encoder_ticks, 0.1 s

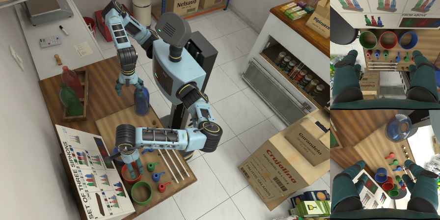R joints 141 12 -99 98 -42 86 111, 323 40 314, 2 3 -100, -86 50 -1, 83, tips 18 -49 131, 19 49 131, -19 49 131, -19 -49 131. L joints 143 57 -126 89 116 -101 116, 465 348 289, 0 0 -100, 0 -100 0, 112, tips 19 66 131, 19 -66 131, -19 -66 131, -19 66 131. Torso joints 687. Base. Camera 544 660 1165, -31 -44 -84, -87 49 7
3648,2185,927,3158,1572,3028,3310,83,18,-49,131,19,49,131,-19,49,131,-19,-49,131,3676,2694,612,3061,3372,898,3367,112,19,66,131,19,-66,131,-19,-66,131,-19,66,131,687,0,0,2048

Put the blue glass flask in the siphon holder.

3656,2196,934,3173,1579,3031,3318,83,18,-49,131,19,49,131,-19,50,131,-19,-50,131,3677,2694,612,3062,3372,898,3367,112,19,66,131,19,-66,131,-19,-66,131,-19,66,131,687,0,0,2048
